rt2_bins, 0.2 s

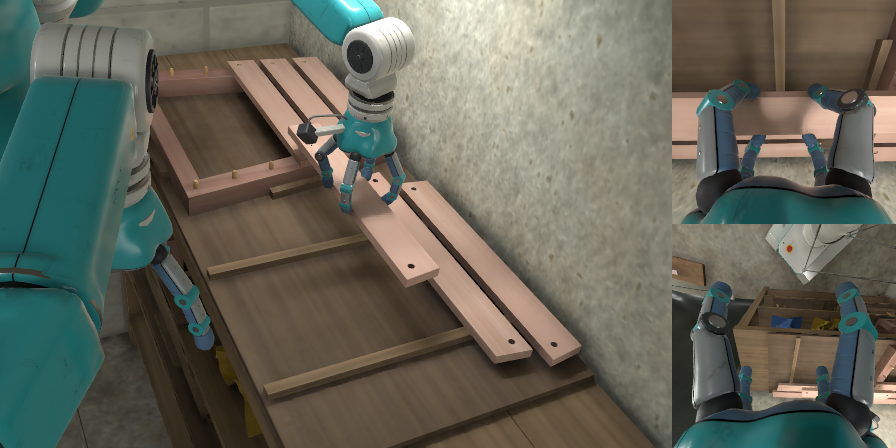R 290 12 1060, 0 0 -100, 0 100 0, 126, tips 0 -73 123, 72 0 123, 0 72 123, -72 0 123. L 385 480 911, -2 1 -100, -100 7 2, 70, tips 0 42 123, 42 0 123, 0 -42 123, -42 0 123. Base. Camera 543 -377 1508, -17 78 -60, 96 28 9

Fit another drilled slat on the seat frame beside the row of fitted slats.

0 128 128 128 128 128 128 0 128 128 128 128 128 128 128 128 128 128 128 128 94 157 128 128 128 128 144 128 128 128 128 128 128 128 128 128 128 128 128 128 128 128
